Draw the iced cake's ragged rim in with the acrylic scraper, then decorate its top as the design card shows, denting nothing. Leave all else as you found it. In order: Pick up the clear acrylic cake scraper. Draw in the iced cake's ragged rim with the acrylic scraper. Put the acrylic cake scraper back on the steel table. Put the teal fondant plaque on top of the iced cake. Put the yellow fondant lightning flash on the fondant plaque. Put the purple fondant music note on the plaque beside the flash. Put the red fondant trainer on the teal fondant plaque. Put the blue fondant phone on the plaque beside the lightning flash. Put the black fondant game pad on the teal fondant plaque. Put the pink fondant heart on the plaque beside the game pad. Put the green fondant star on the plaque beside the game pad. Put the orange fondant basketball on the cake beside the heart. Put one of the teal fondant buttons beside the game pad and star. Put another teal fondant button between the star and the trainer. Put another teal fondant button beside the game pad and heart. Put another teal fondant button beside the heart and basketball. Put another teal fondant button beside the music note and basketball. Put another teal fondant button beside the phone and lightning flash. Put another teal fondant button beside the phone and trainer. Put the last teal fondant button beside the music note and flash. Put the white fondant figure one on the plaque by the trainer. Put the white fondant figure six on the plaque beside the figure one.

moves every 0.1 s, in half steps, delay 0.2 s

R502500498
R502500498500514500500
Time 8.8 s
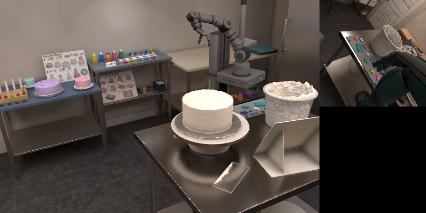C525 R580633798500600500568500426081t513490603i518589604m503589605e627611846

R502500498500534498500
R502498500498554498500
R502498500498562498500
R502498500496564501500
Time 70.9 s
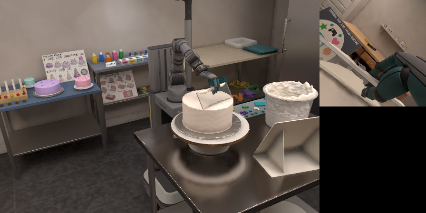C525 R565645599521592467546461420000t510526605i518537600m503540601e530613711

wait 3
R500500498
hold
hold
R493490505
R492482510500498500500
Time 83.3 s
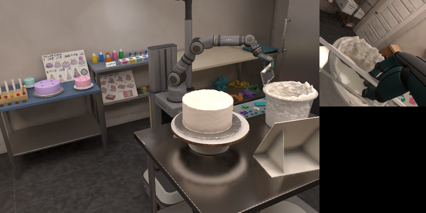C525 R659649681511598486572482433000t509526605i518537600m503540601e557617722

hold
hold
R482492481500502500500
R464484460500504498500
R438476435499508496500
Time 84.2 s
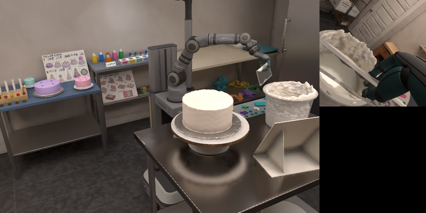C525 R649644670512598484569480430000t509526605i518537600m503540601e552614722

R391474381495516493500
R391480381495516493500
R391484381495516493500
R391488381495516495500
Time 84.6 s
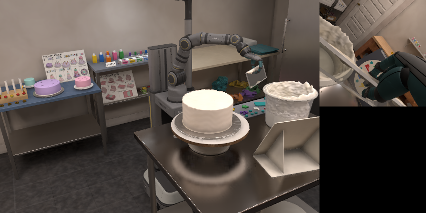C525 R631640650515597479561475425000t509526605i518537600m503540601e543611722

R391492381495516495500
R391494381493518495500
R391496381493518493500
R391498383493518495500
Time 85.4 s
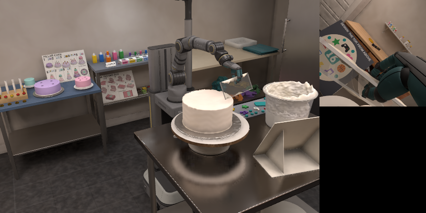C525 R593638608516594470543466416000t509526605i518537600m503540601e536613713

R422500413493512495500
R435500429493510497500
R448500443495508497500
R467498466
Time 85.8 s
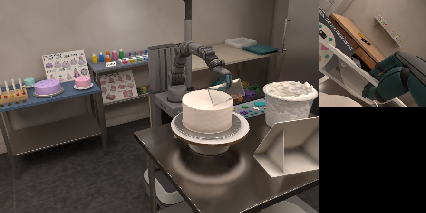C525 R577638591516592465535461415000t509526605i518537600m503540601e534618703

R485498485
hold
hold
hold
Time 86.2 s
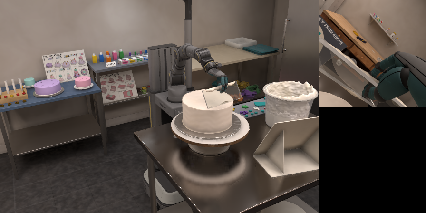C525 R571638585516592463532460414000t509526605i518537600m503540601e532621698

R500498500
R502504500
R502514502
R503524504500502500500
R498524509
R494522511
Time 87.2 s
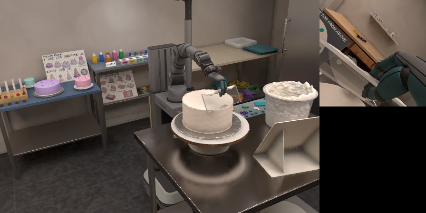C525 R571644587516591463531460414000t509526605i518537600m503540601e532619700

R481502530
R479500537
R476500541
R476500541
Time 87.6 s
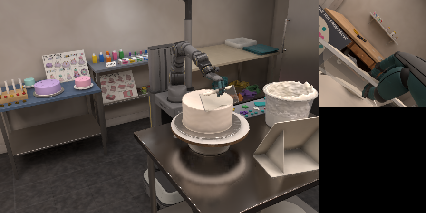C525 R569645591516591463531459414000t509526605i518537600m503540601e530616704

R476500541
R477494537
R481482530
R484478513502506500500
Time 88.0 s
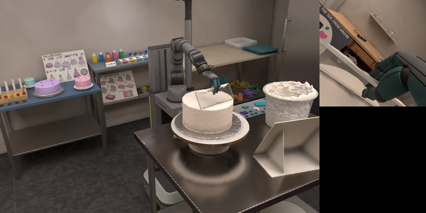C525 R565645598516591462531459414000t509526605i518537599m503540601e528612712

R485480487502520500500
R484486460500536500500
R485488442500550500500
R483490432500558500500
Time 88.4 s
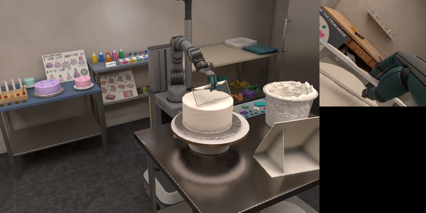C525 R562642600513592462525460412000t508526605i518537599m503540601e528611716

R484492428498560500500
R484496430498558502500
R485500436496552503500
R489506455498540502500
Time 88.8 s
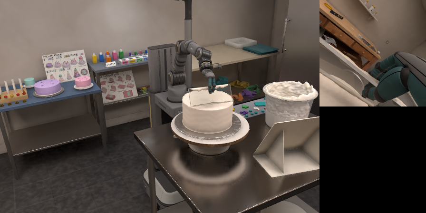C525 R558640588500592461495461408000t508526605i518537599m503540601e535615707

R494514481498524500500
R498518502
R498516513
R499512515
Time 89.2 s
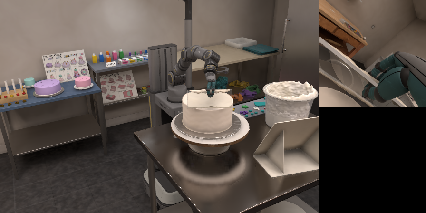C525 R556642581491592461475460412000t508526605i518537599m503540601e543624697

R501508516
R503504524
R503504534
R502502542
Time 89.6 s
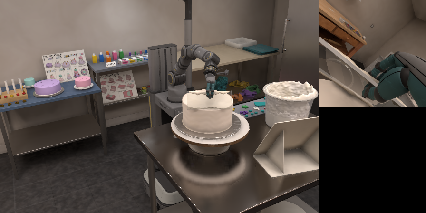C525 R556644584491591461475459412000t508526605i518537599m503540601e543622700

R503500546
R505500548
R505500548
R505494544
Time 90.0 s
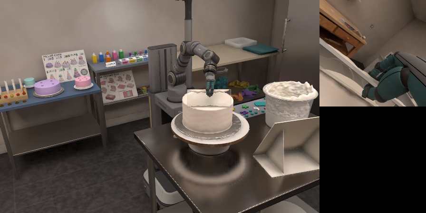C525 R557645591491591460475459412000t508526605i518537599m503540601e542617707

R503482536
R501478524
hold
R499494504
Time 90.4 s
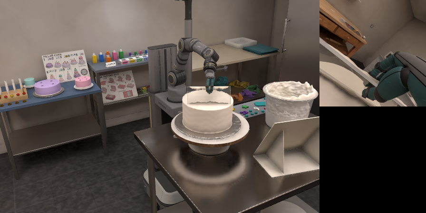C525 R558643598491591460475459412000t508526605i518537599m503540601e540613714

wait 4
R500498500
hold
hold
R492494481496506501500
R484492460494514501500
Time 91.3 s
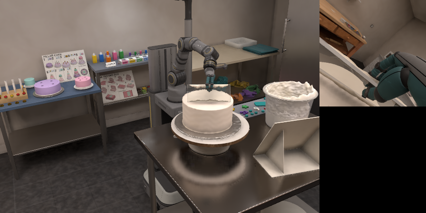C525 R558642600491591461475460412000t508526605i518537599m503540601e540613716

R474492438490522502500e521530443
R471496426488524502500
R470500429488524502500
R476504440490522502500
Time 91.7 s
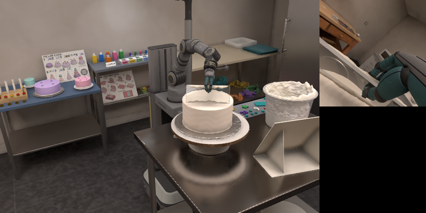C525 R555641593486590458467456416000t508526605i518537599m503540601e542615711

R485512466
R496518491
R502518508
R503514514
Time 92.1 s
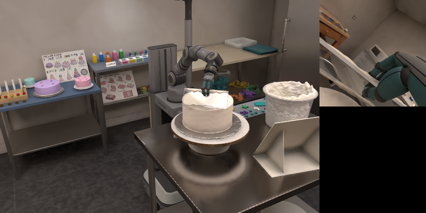C525 R551642583480588456458452423000t508526605i518537599m503540601e546623700

R503510516
R504506520
R509504527
R511500537
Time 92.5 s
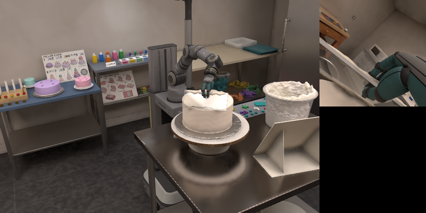C525 R552645585480587456459452423000t508526605i518537599m503540601e546621702

R514500542
R513500546
R513500546
R513498544
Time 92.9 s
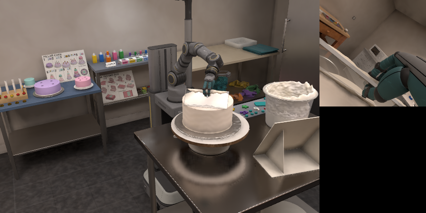C525 R554645592480587455459451423000t508526605i518537599m503540601e546618707

R512488538
R507480527502502500500
R494476499500508500500
R478480470500514500500
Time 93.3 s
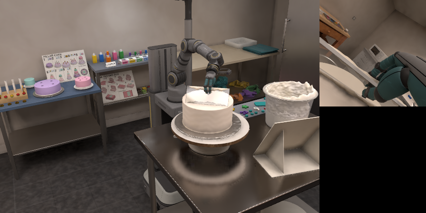C525 R557644599480587455459451423000t508526605i518537599m503540601e544614714

R462486440500522500500
R453492428500526500500
R453496428500526500500
R462502440500520500500
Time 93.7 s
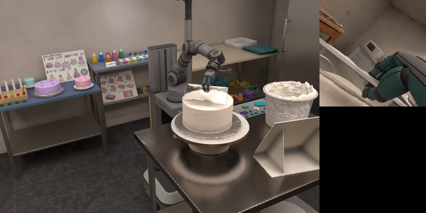C525 R553641594476588458452452427000t508526605i518537599m503540601e546617710

R477510468500512500500
R492516491
R504518507
R506514511
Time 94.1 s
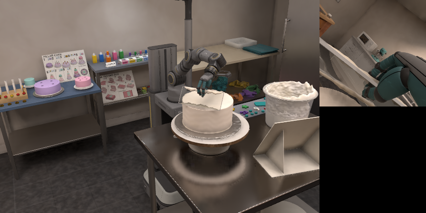C525 R546642585472588461443452433000t508526605i518537599m503540601e548627696

R507510513
R507506517
R513504526
R519502535
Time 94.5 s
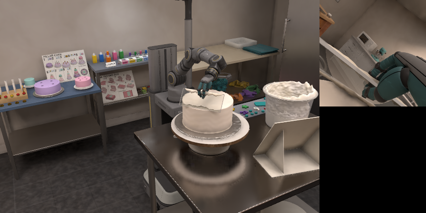C525 R547645587472588461443452433000t508526605i518537599m503540601e549626698

R522500540
R523500542
R522500540
R522498539
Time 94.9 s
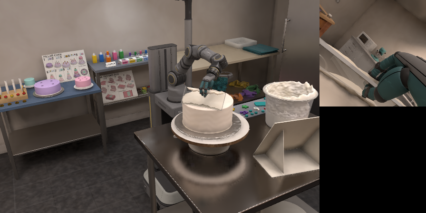C525 R551645593472587460444451433000t508526605i518537599m503541601e550622703

R519488535
R516480528
R509482517
R504488507
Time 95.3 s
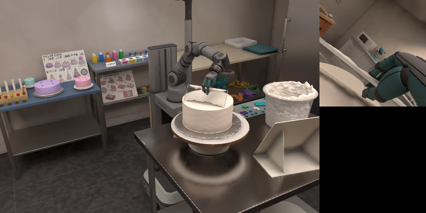C525 R555644599472587461444451433000t508526605i518537599m503540601e550619709

hold
hold
hold
R482496489494514503500
R464494481489528508500
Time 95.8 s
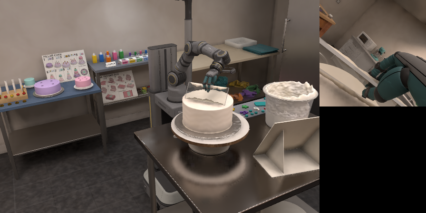C525 R556643601472588461443452433000t508526605i518537599m503540601e549618710

R443496468484544513500
R435500462481552516500
R435504460483550516500
R446510466485542515500
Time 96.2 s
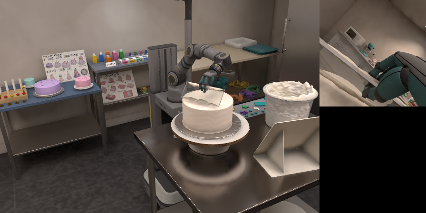C525 R549642598460583462435445447000t508526605i518537599m503540601e552622706

R470516481492526510500
R491520498
R505518505
R510516508
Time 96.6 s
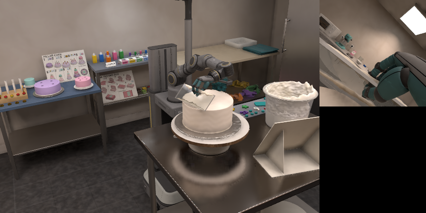C525 R540644592446577466430436468000t508526605i518537599m503540601e556635693

R512512508
R516506511
R522502518
R529500523
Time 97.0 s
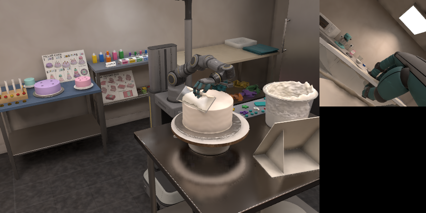C525 R542647594445577466430436468000t508526605i518537599m503540601e557635693

R536502528
R538500529
R538500529
R536498528
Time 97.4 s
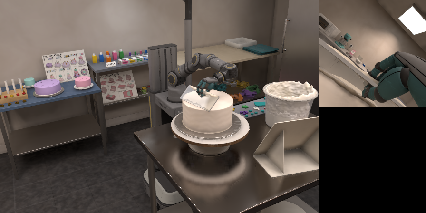C525 R548647598445576466430436468000t508526605i518537599m503541601e559634696

R531488522
R524480518
R514480511
hold
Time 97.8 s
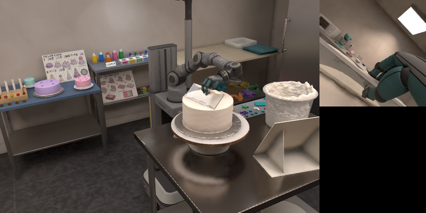C525 R554646602445576466430436468000t508526605i518537599m503540601e561633699

hold
hold
R515496513502492498500
R537494532504482497500
R561490553505468493500
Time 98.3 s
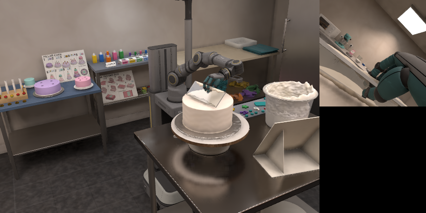C525 R555644604445577466430436468000t508526605i518537599m503540601e562633699

R579488568509456492500
R591486580512444489500
R600488586516436489500
R605488587516434489500
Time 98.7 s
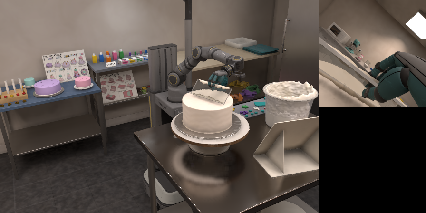C525 R565643611454579460434439456000t508526605i518537599m503540601e560624710

R608486585517432491500
R610486580519432494500
R609486576520432496500
R610490574520434498500
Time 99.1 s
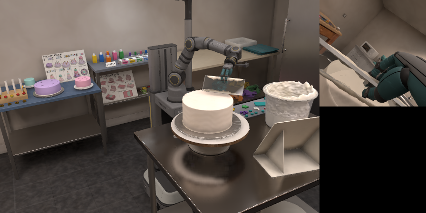C525 R584642626476585453454448428000t508526605i518537599m503540601e550613724

R612494572520434498500
R613498569520432500500
R615502567519432502500
R617506567517432505500
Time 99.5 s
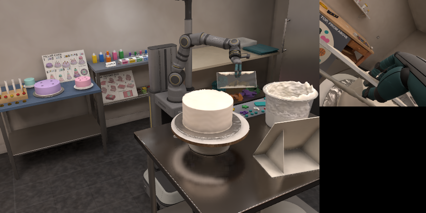C525 R605640640496591458488458410000t508526605i518537599m503540601e543610729

R619512566518432507500
R618520562518434507500
R615526559516436509500
R606530551514442509500
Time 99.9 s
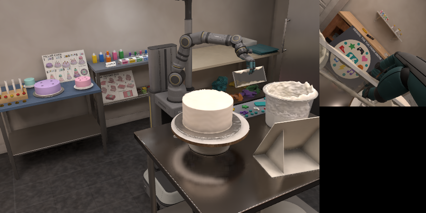C525 R626641652508595469527468409000t508526605i518537599m503540601e545610729

R594532545512448508500
R576530536509456506500
R561528529507466505500
R536528515503478504500
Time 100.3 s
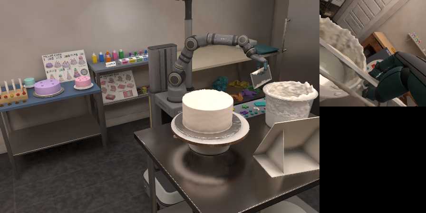C525 R646646663512598482560478423000t508526605i518537599m503540601e553614726

R515532505502490502500
R502530498
R498526498
R503514506
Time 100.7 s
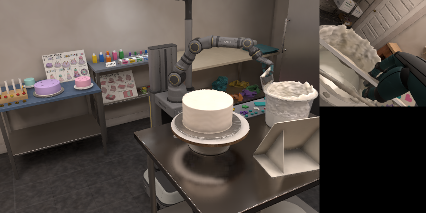C525 R654652667511598486572482433000t508526605i518537599m503540601e557617723

R509506517
R518502529
R526502538
R526502540
